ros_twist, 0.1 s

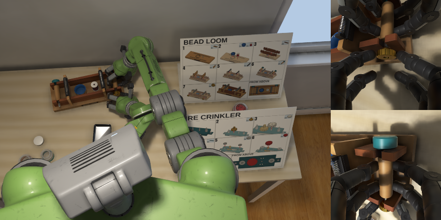R 622 78 47, -8 49 -87, 15 -85 -50, 15, tips 18 -15 145, 18 16 146, -18 15 145, -18 -16 145. L 546 72 37, 58 46 -67, 15 -87 -47, 30, tips 19 23 147, 18 -23 147, -18 -22 146, -18 22 146. Base. Camera -89 -91 1469, 37 -2 -93, -6 -100 0

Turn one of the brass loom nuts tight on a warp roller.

right_twist: {linear: {x: 0.000, y: 0.000, z: 0.000}, angular: {x: 0.00, y: 0.00, z: 0.00}}
right_gripper: {position: 0.000}
right_thumb: {thumb_x: 0.000, thumb_y: 0.000, thumb_z: 0.000}
right_index: {index_x: 0.000, index_y: 0.000, index_z: 0.000}
right_middle: {middle_x: 0.000, middle_y: 0.000, middle_z: 0.000}
right_ring: {ring_x: 0.000, ring_y: 0.000, ring_z: 0.000}
left_twist: {linear: {x: 0.003, y: -0.009, z: -0.005}, angular: {x: -1.91, y: -0.33, z: 0.01}}
left_gripper: {position: 0.030}
left_thumb: {thumb_x: 0.000, thumb_y: 0.000, thumb_z: 0.000}
left_index: {index_x: 0.000, index_y: 0.000, index_z: 0.000}
left_middle: {middle_x: 0.000, middle_y: 0.000, middle_z: 0.000}
left_ring: {ring_x: 0.000, ring_y: 0.000, ring_z: 0.000}
cmd_vel: {linear: {x: 0.000, y: 0.000}, angular: {z: 0.00}}
